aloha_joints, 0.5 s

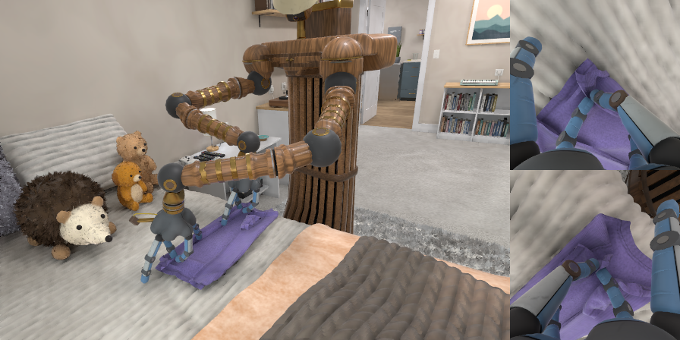R joints 7 86 -106 109 79 -89 -5, 499 88 35, 7 -20 -98, -32 93 -21, 1, tips 0 -4 179, 127 0 173, 0 17 177, -116 0 177. L joints 34 77 -91 73 84 -75 147, 830 167 32, 7 -20 -98, 31 -93 21, 0, tips 0 2 177, 116 0 177, 0 -17 177, -116 0 177. Torso joints 257. Base. Camera 1109 952 618, -58 -72 -37, -76 64 -7
[0.598, 1.338, -1.588, 1.277, 1.461, -1.308, 2.562, 0.00, 0.000, 0.002, 0.177, 0.116, 0.000, 0.177, 0.000, -0.017, 0.177, -0.116, 0.000, 0.177, 0.124, 1.500, -1.846, 1.899, 1.386, -1.545, -0.093, 0.01, 0.000, -0.004, 0.179, 0.127, 0.000, 0.173, 0.000, 0.017, 0.177, -0.116, 0.000, 0.177, 0.257, 0.000, 0.000, 0.000]

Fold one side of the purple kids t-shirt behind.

[0.633, 1.335, -1.584, 1.299, 1.458, -1.316, 2.549, 0.00, 0.000, -0.008, 0.171, 0.115, 0.000, 0.177, 0.000, -0.003, 0.169, -0.116, 0.000, 0.177, 0.112, 1.497, -1.843, 1.894, 1.386, -1.548, -0.087, 0.00, 0.000, 0.008, 0.171, 0.130, 0.000, 0.171, 0.000, 0.002, 0.168, -0.116, 0.000, 0.177, 0.257, 0.000, 0.000, 0.000]
